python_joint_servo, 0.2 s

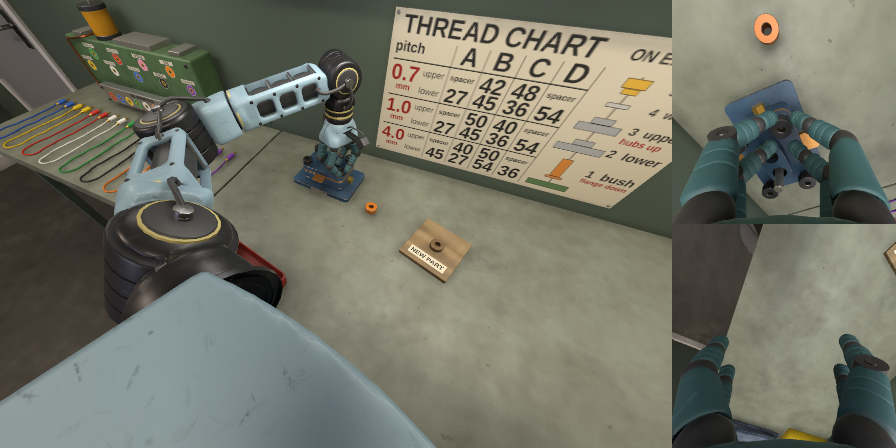R joints 168 50 -147 116 -47 87 172, 376 -250 269, -1 0 -100, 66 75 -1, 112, tips 19 -66 131, 19 66 131, -19 66 131, -19 -66 131. L joints 57 74 -51 97 -98 98 -166, 456 422 91, 0 0 -100, -100 9 0, 11, tips 18 13 131, 19 -14 131, -19 -15 131, -19 13 131. Torso joints 682. Base. Head 47 52. Camera 104 55 514, 42 44 -79, 73 -68 0
right.servo_j([2.931, 0.866, -2.558, 2.022, -0.818, 1.514, 3.000])
right.gripper.move(0.112)
right.move_thumb(0.019, -0.066, 0.131)
right.move_index(0.019, 0.066, 0.131)
right.move_middle(-0.019, 0.066, 0.131)
right.move_ring(-0.019, -0.066, 0.131)
left.servo_j([0.993, 1.292, -0.883, 1.689, -1.710, 1.717, -2.894])
left.gripper.move(0.011)
left.move_thumb(0.018, 0.013, 0.131)
left.move_index(0.019, -0.014, 0.131)
left.move_middle(-0.019, -0.015, 0.131)
left.move_ring(-0.019, 0.013, 0.131)
torso.move(0.682)
base.move(0.000, 0.000, 0.000)
head.move(0.816, 0.916)

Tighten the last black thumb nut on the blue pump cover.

right.servo_j([2.933, 0.868, -2.558, 2.024, -0.818, 1.514, 3.001])
left.servo_j([1.002, 1.294, -0.869, 1.692, -1.700, 1.732, -2.710])
left.gripper.move(0.030)
left.move_thumb(0.018, 0.024, 0.131)
left.move_index(0.019, -0.025, 0.131)
left.move_middle(-0.019, -0.028, 0.131)
left.move_ring(-0.019, 0.025, 0.131)
